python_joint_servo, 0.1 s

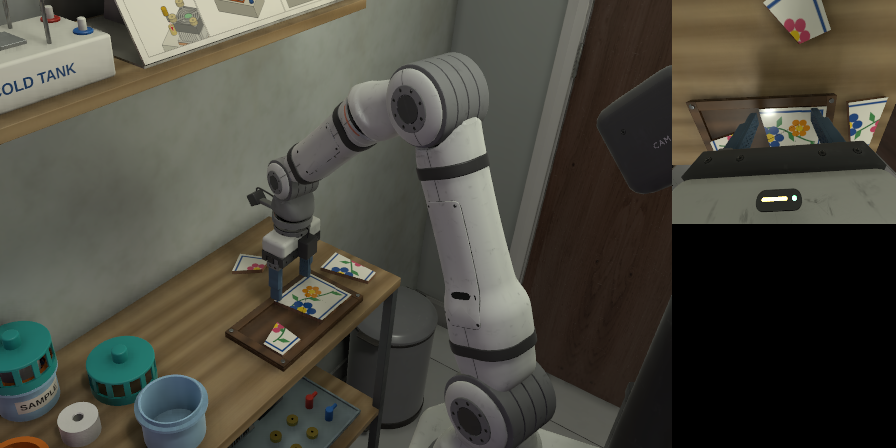R joints 29 21 115 0 44 -17, 467 -223 861, 1 0 -100, -21 -98 0, 76. Torso joints 393. Camera 61 656 1643, 29 -78 -56, -93 -37 5
arm.servo_j([0.504, 0.363, 2.008, 0.005, 0.762, -0.297])
arm.gripper.move(0.076)
torso.move(0.393)

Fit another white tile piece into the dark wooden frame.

arm.servo_j([0.497, 0.420, 1.897, 0.002, 0.816, 0.032])
